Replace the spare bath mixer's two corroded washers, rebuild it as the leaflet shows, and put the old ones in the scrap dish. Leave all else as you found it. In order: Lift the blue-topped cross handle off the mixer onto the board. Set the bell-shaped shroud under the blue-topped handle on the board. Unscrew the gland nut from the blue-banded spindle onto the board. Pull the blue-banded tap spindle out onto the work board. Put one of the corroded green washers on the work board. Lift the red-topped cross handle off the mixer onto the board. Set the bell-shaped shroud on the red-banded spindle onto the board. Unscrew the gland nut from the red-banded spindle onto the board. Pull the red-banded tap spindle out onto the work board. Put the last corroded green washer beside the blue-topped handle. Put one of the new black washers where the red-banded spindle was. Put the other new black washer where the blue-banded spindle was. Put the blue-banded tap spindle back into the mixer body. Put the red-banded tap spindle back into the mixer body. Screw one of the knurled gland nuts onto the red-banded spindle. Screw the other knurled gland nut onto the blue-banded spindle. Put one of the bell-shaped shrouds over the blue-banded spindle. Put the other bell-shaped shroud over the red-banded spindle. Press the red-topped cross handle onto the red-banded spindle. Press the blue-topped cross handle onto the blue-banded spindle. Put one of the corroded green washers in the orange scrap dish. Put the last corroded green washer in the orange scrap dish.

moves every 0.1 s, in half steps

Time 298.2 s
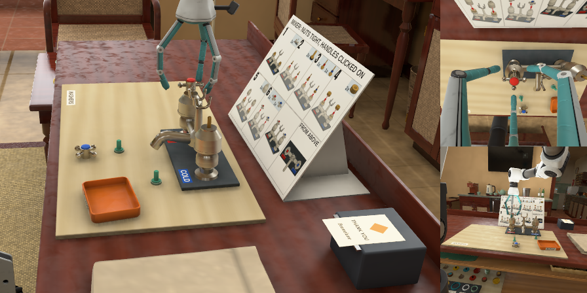C527 R489617561500600500474500403083t500457700i536521699m450529699e429539495

Rm503498500
Rm504497500
Rm504497500
Rm504498500
Rm504498500
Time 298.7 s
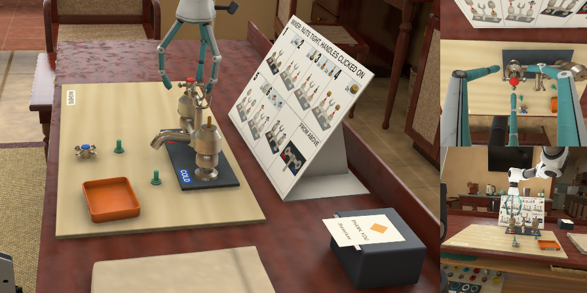C527 R489617561500600500474500403079t500457700i536521699m454526699e429539494

Rm504498500
Rm504497500
Rm504497500
Rm504498500
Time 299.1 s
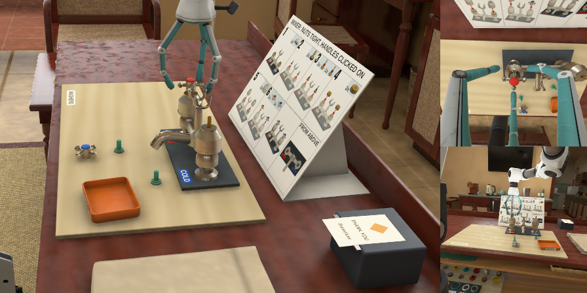C527 R489617561500600500474500403075t500457700i536521699m459523699e429539494

Rm504498500
hold
Rm502499500
hold
R497496500
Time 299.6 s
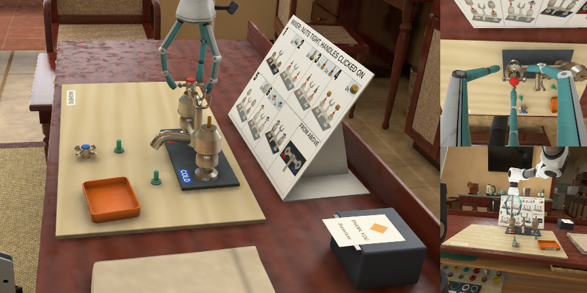C527 R489617561500600500474500403073t500457700i536521699m463522699e429539495

R497476500
R492454503
R475446517
R457456533e499494496
